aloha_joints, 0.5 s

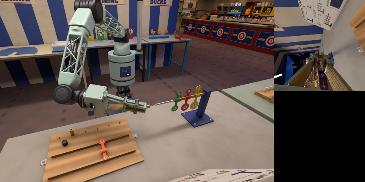R joints 31 66 73 82 88 -36, 996 -187 163, 43 89 -13, -27 -1 -96, 14. Torso joints 143. Camera 1449 -386 547, -80 31 -52, 36 93 1
[0.538, 1.157, 1.275, 1.424, 1.530, -0.627, 0.08, 0.143]

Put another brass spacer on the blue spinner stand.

[0.530, 1.156, 1.288, 1.434, 1.532, -0.640, 0.00, 0.143]
